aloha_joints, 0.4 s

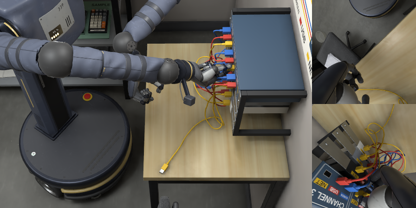R joints 119 0 -135 77 25 11 -66, 656 168 246, 53 84 7, -8 14 -99, 0, tips 15 37 124, 16 58 125, 7 45 63, -10 43 56, -22 42 50. L joints 99 22 -102 118 66 -74 -49, 490 29 119, 82 21 -53, 38 49 78, 15, tips 17 -26 106, 17 -68 108, 6 -44 74, -10 -41 66, -22 -39 59. Torso joints 647. Camera 1018 -657 1394, -34 43 -84, 81 58 -3
[1.729, 0.386, -1.788, 2.059, 1.156, -1.291, -0.855, 0.16, 0.017, -0.026, 0.106, 0.017, -0.068, 0.108, 0.006, -0.044, 0.074, -0.010, -0.041, 0.066, -0.022, -0.039, 0.059, 2.080, 0.007, -2.357, 1.338, 0.428, 0.189, -1.151, 0.00, 0.015, 0.037, 0.124, 0.016, 0.058, 0.125, 0.007, 0.045, 0.063, -0.010, 0.043, 0.056, -0.022, 0.042, 0.050, 0.647]

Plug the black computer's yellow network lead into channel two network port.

[1.666, 0.334, -1.748, 1.963, 1.101, -1.297, -0.614, 0.16, 0.016, -0.026, 0.106, 0.018, -0.069, 0.108, 0.006, -0.044, 0.073, -0.010, -0.041, 0.066, -0.021, -0.039, 0.059, 2.076, 0.015, -2.346, 1.349, 0.428, 0.171, -1.155, 0.28, 0.015, 0.017, 0.125, 0.016, 0.076, 0.125, 0.006, 0.045, 0.072, -0.010, 0.040, 0.066, -0.021, 0.040, 0.057, 0.647]
